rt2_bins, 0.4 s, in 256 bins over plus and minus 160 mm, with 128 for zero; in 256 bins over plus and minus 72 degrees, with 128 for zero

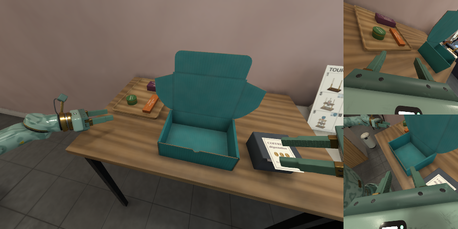R 425 -183 197, 28 78 -56, 94 -34 0, 50. L 548 384 71, 73 -63 -26, -57 -77 27, 76. Base. Head 14 42. Camera 203 20 454, 72 18 -67, 24 -97 0

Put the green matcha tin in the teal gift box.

0 128 128 128 128 128 128 139 197 120 124 142 136 137 79 128 128 128 128 128
